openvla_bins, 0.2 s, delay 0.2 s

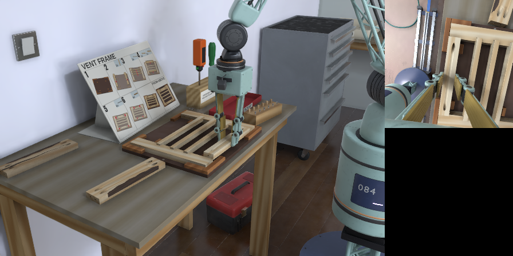R 120 29 1355, 0 92 40, -84 -21 50, 35. Camera 627, -1 -91 -40

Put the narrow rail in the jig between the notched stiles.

128 132 130 128 128 128 24
